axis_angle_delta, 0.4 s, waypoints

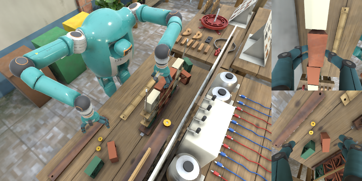R 401 -428 217, 9 -1 -100, 46 89 3, 118, tips 0 -69 146, 12 67 147, -12 67 147. L 496 0 339, 5 8 -100, -97 -22 -7, 38, tips 0 28 145, 12 -28 146, -12 -28 146. Base. Camera 839 -498 1049, -46 40 -80, 68 73 -3

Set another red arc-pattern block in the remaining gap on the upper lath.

right position: 0.0 0.0 0.0; gripper: 11.8; thumb: 0.0 0.0 0.0; index: 0.0 0.0 0.0; middle: 0.0 0.0 0.0
left position: 0.6 -0.2 -0.3; rotation: 0.09 0.98 -0.17 2.3; gripper: 2.3; thumb: 0.0 -1.9 -0.6; index: 0.0 1.6 -0.4; middle: 0.0 1.6 -0.4
base: 0.0 0.0 0.0
